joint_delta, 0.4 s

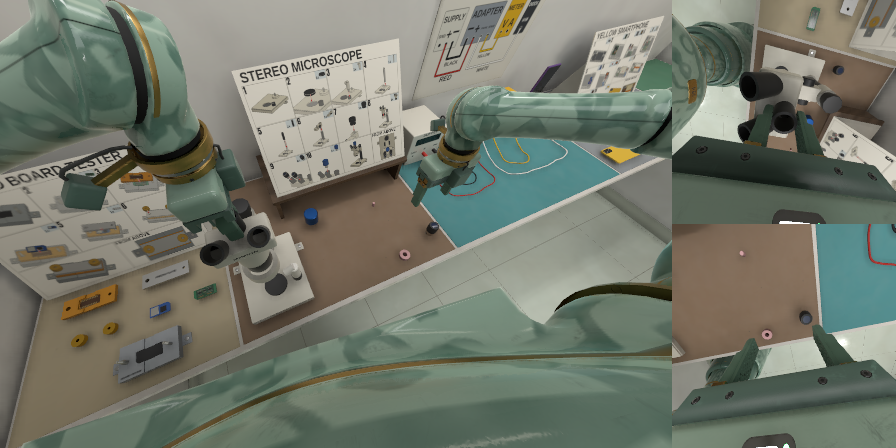R joints 95 71 -103 119 110 -93 68, 399 -338 177, 0 0 -100, 13 -99 0, 77. L joints 93 27 -73 125 144 -133 -116, 349 82 318, 1 1 -100, 99 13 2, 31. Torso joints 335. Base. Camera 133 -19 604, 50 -15 -85, -28 -96 0

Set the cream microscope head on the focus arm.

R500500500500500500500500 L487497492492494496489470
